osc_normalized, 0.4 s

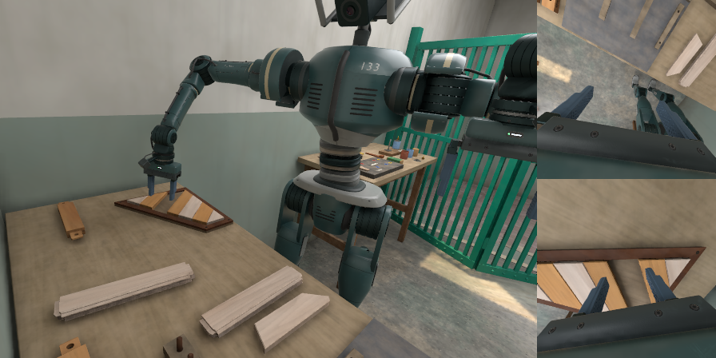R 284 -515 73, 5 -8 -100, 42 -90 9, 64. L 304 329 335, 0 0 -100, 0 -100 0, 110. Base. Camera 840 240 487, -81 -48 -35, -54 84 9

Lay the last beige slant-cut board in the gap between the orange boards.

[0.140, 0.673, 0.027, 0.025, 0.001, -0.210, -0.17, 0.000, 0.000, 0.000, 0.000, 0.000, 0.000, -1.00, 0.000, 0.000, 0.000]
